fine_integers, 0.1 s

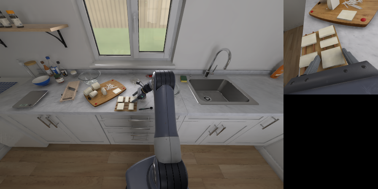R 644 -9 940, 23 68 -69, 94 -33 -1, 75. Base. Camera 21 126 1560, 70 -24 -67, -32 -95 0
64390,-909,94048,-20645,-14595,-8744,7500,0,0,0

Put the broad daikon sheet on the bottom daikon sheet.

64398,-904,94093,-20651,-14625,-8780,7500,-2,-4,2
